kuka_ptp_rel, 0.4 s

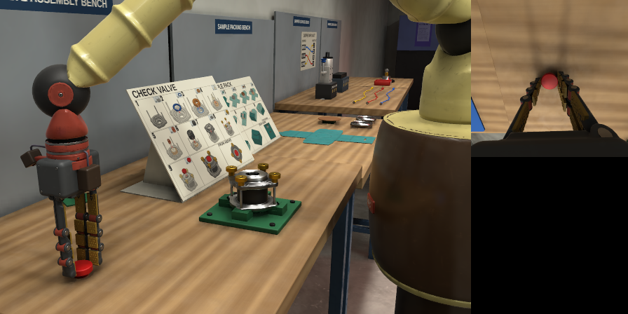R joints -23 62 7 61 0 49 -141, 742 301 31, 0 0 -100, -28 -96 0, 38. Torso joints 326. Base. Camera 424 967 390, 8 -96 -26, -100 -8 0

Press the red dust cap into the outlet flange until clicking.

PTP_REL {A1 0.11, A2 -2.95, A3 0.64, A4 2.64, A5 -0.24, A6 -0.74, A7 0.79}
GRIP(29.1)
